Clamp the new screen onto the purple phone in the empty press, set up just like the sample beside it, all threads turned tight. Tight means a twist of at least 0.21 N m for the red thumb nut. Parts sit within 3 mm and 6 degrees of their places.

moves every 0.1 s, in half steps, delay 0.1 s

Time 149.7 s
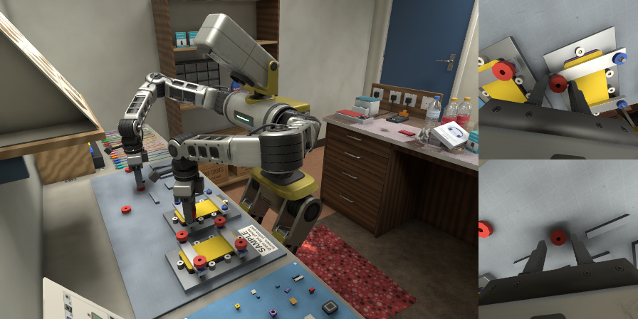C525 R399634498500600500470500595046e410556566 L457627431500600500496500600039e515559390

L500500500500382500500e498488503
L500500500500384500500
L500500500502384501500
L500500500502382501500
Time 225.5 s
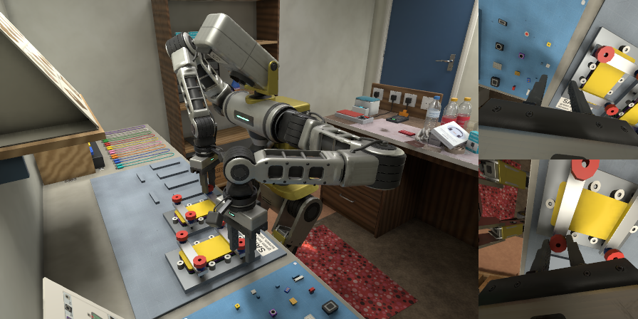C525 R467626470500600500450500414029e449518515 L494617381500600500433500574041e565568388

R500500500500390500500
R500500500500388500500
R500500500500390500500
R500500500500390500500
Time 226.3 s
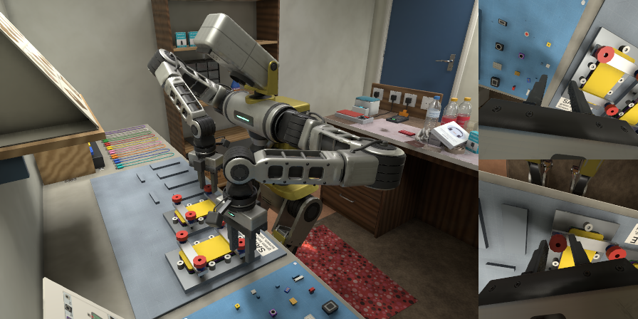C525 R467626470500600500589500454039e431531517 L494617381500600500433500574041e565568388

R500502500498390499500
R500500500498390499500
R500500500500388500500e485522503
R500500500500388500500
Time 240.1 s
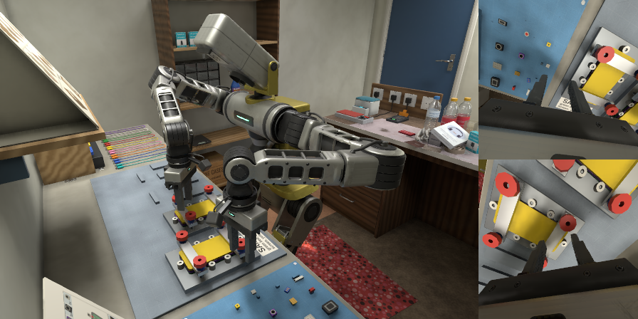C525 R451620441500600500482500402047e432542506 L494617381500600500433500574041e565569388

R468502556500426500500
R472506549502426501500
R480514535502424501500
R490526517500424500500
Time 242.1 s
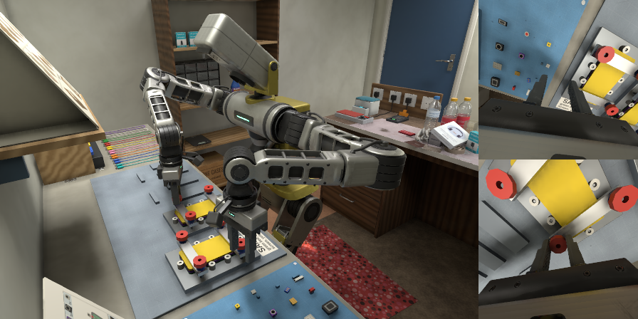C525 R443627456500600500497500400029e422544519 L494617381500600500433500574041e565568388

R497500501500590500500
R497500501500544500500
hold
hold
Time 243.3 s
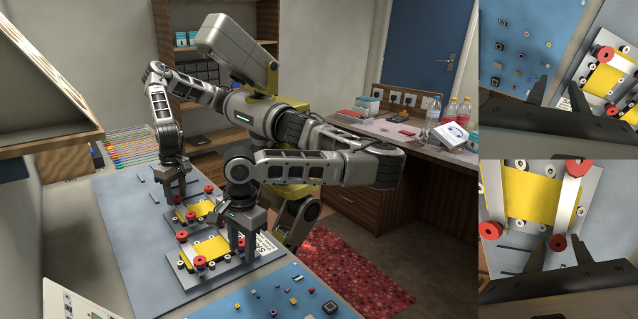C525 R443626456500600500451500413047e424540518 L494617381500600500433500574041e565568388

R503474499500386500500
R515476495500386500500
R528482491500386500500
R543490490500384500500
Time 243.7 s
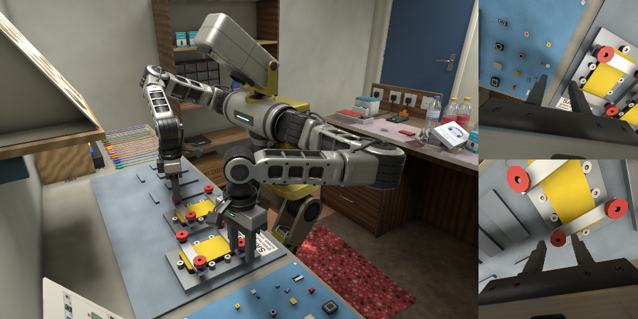C525 R444621455500600500533500406047e421544520 L494617381500600500433500574041e565568388

R553498489500384500500
R556500486498386499500
R557500484498386499500e516512468
R555500485500386500500
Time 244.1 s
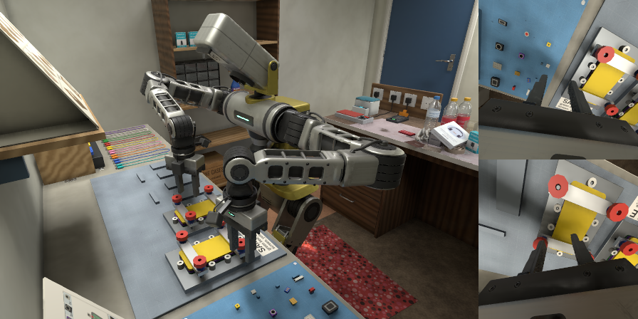C525 R455620453500600500594500465047e422548515 L494617381500600500433500574041e565568388

R552500486500386500500
R547500486500386500500
R544500488500386500500
R544502488498386499500
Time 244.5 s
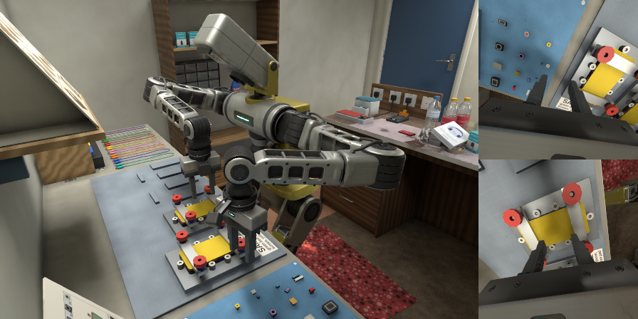C525 R466620450500600500587500550047e426552508 L494617381500600500433500574041e565569388

R543500490498386499500
R538500490500386500500
R535502490500386500500
R530504492500386500500
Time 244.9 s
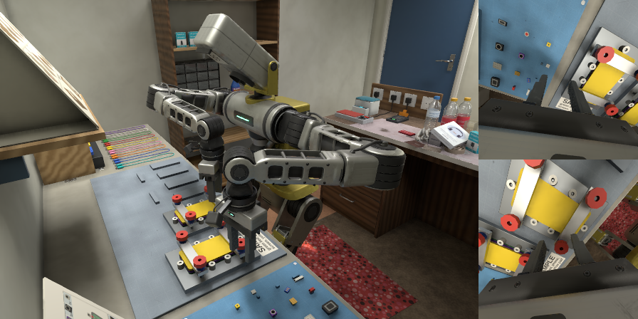C525 R475620447500600500518500598047e429556502 L494617381500600500433500574041e565569388

R522508494500386500500
R514516496500386500500
R507520500500386500500e500518496
R503520499500386500500e499516497
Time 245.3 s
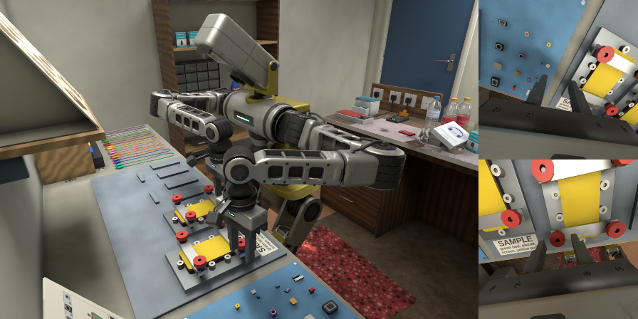C525 R481622446500600500436500577047e431561498 L494617381500600500433500574041e565569388

R500518500500386500500e499518497
R500516500500386500500e499518497
R500512500500394500500
R500508500500434500500
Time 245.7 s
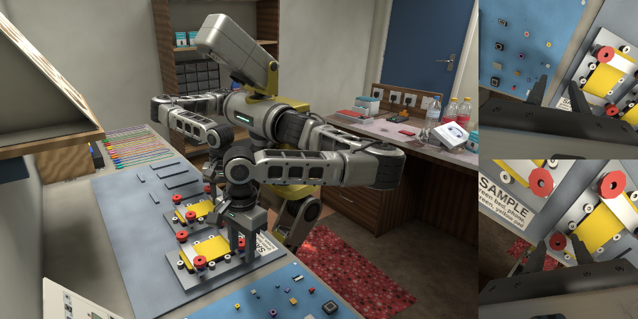C525 R481626446500600500400500501047e431565498 L494617381500600500433500574041e565569388

R498504499500478500476
R500500500
hold
hold
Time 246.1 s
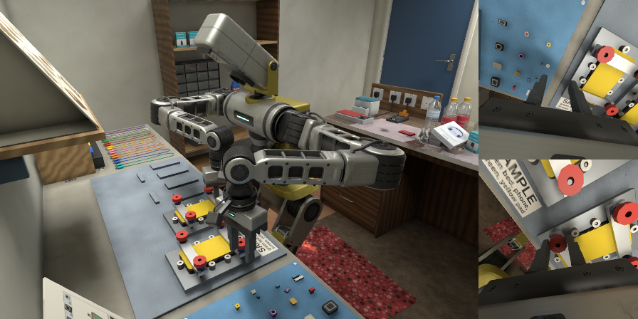C525 R481627446500600500404500472029e431566498 L494617381500600500433500574041e565568388

R498498499500508500500
R498498499500548500500
R498500499500590500490
R498500499500608500500
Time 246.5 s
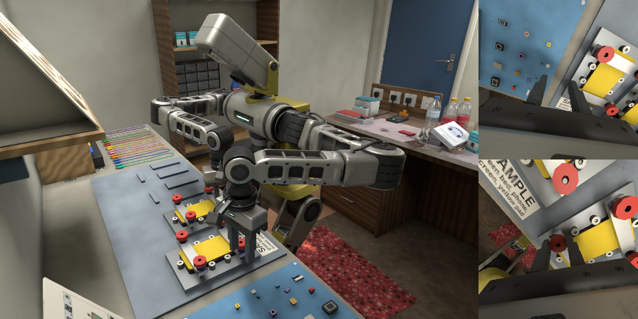C525 R481627446500600500401500487029e431566498 L494617381500600500433500574041e565568388

R498500499500612500500
R498500499502612501500
R498500499502612501500
R498500499500614500500
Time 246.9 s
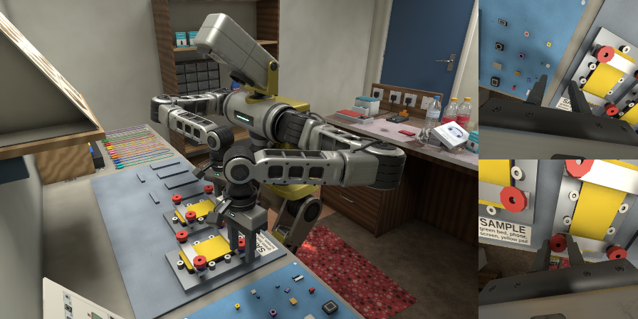C525 R481627446500600500423500564029e431564498 L494617381500600500433500574041e565568388

R498500499500614500500
R498500499502612501500
R497500501502612501500e508478498
R497500501502612501500
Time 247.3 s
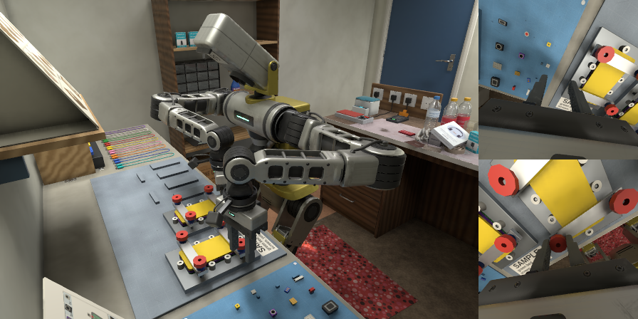C525 R481627446500600500498500600029e432562498 L494617381500600500433500574041e565568388

R497500501502612501500
R497500501502612501500
R497500501502614501500
R497500501502614501500
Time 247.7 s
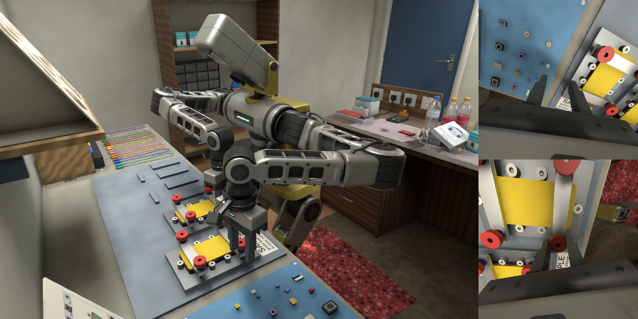C525 R481627446500600500574500568029e433558498 L494617381500600500433500574041e565569388

R497500501502612501500
R497500501502612501500
R499500502500614500500
R499500502500614500500
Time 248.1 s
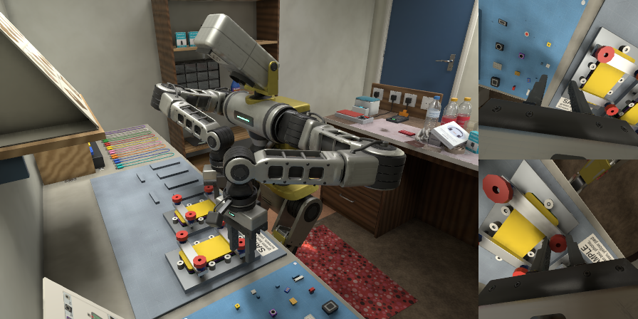C525 R481627446500600500599500490029e434554498 L494617381500600500433500574041e565569388

R499500502502614501500
R499500502503614499500
R499500502500614500500
R497500501500614500500
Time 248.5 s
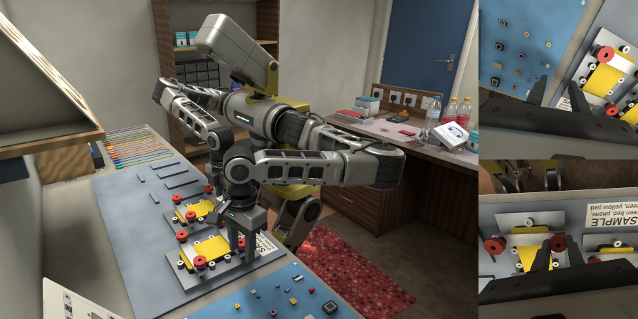C525 R481627446500600500558500418029e436550498 L494617381500600500433500574041e565569388

R498500499500606500500
R500500500500568500490
R500500500500526500490
hold
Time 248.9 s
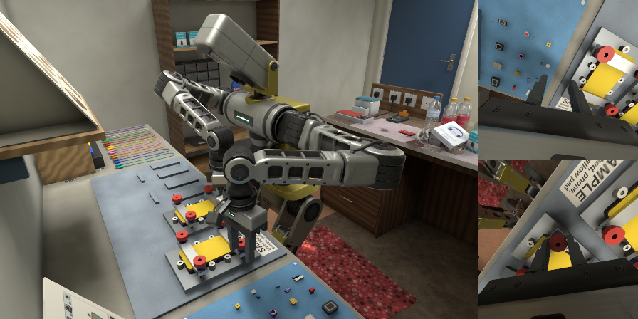C525 R481627446500600500491500400031e439545498 L494617381500600500433500574041e565569388

hold
hold
hold
R500500500500546500500
R500500500500586500500
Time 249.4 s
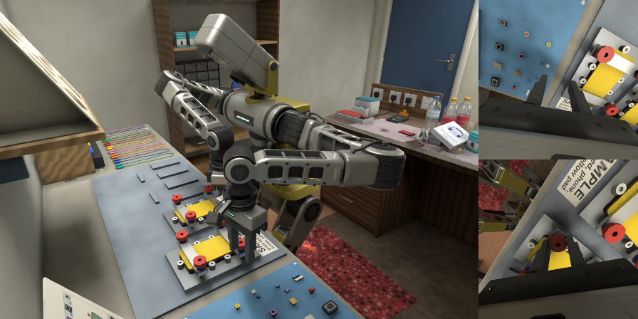C525 R481627446500600500485500401031e439545498 L494617381500600500433500574041e565569388

R501500498500562500500
R500500500500524500500
hold
hold
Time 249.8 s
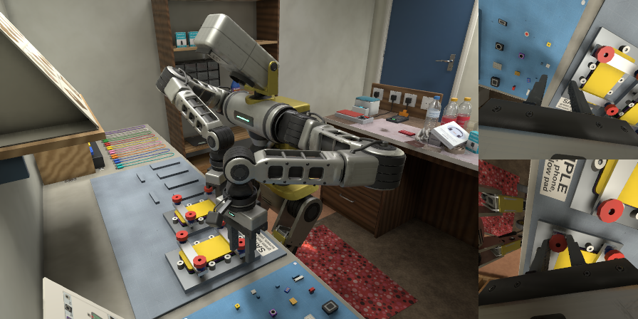C525 R481627446500600500450500413030e441542498 L494617381500600500433500574041e565569388

R500500500500502500517
hold
hold
hold
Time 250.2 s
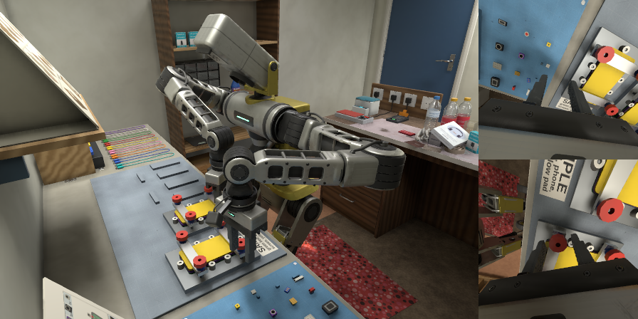C525 R481627446500600500450500414047e441542498 L494617381500600500433500574041e565569388

R500498500500492500500
R500492500500452500500
R500484500500408500500
R500478500500388500500
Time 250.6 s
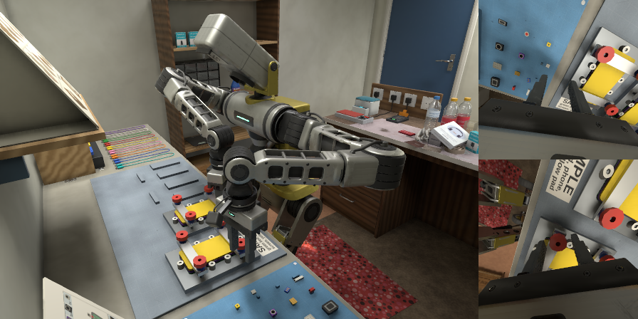C525 R481626446500600500473500404047e441543498 L494617381500600500433500574041e565569388

R499476502500386500500
R494478510500386500500
R488480521500386500500
R482488531500384500500
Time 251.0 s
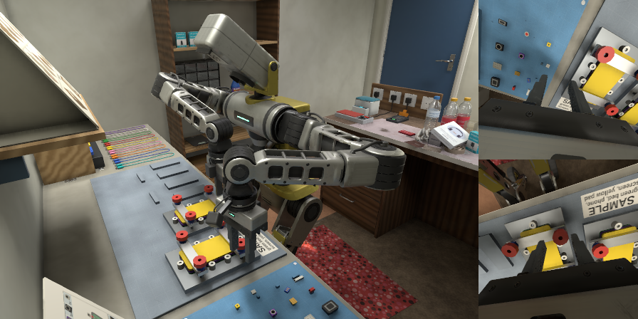C525 R480621447500600500556500417047e436546500 L494617381500600500433500574041e565569388

R478496538500384500500
R476502542500386500500
R477502540500386500500
R478500538502386501500
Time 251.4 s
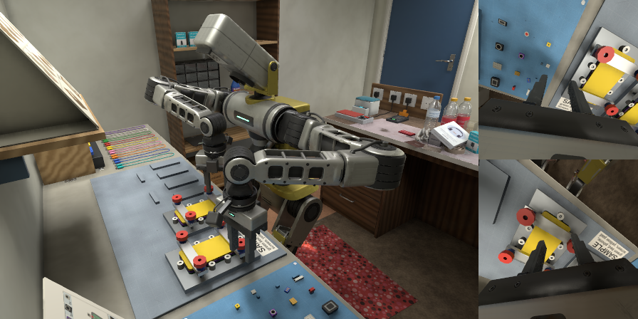C525 R475620456500600499599500490047e428550506 L494617381500600500433500574041e565569388

R479500536502386501500e473512531
R480500535500384500500e475510532
R481500533501384498500
R481500528500386500500
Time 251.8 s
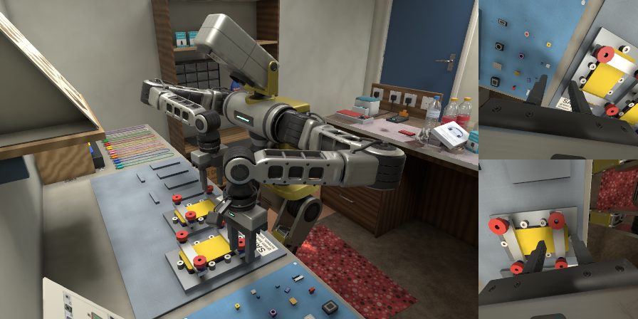C525 R470620464500600500571500570047e421553513 L494617381500600500433500574041e565569388

R482502527500386500500
R487506523500386500500
R491512516500386500500
R496518507500384500500
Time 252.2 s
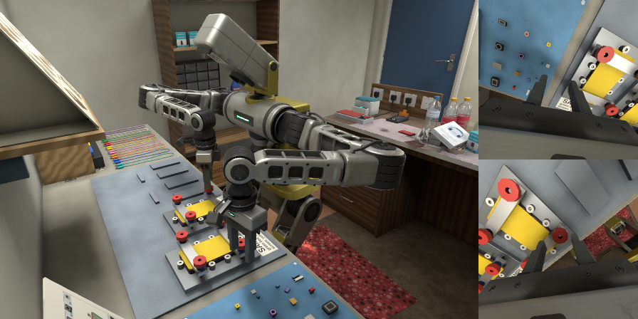C525 R467621469500600500492500600047e416558519 L494617381500600500433500574041e565569388

R498520503502384501500e496520500
R499518502500386500500e498514499
R500516500500386500500
R500514500500386500500
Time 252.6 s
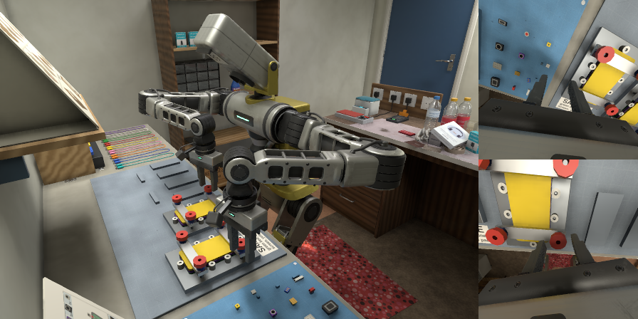C525 R467625470500600500419500558047e415563520 L494617381500600500433500574041e565569388

R500512500500394500500
R501506498500434500500
R501502498500478500476
R500500500
